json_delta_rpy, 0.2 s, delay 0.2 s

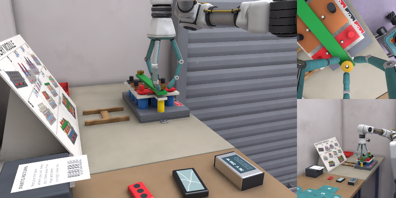R 421 -316 111, 0 0 -100, -35 94 0, 36, tips 0 -24 199, 21 13 200, -21 12 200. Base. Camera 709 389 320, -31 -90 -31, -94 33 -1

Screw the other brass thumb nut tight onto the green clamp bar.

{"arm": {"position": {"x": 0.8, "y": 0.5, "z": 0.7}, "rotation": {"roll": 0.1, "pitch": 0.0, "yaw": 23.8}, "grip": 0.20}}
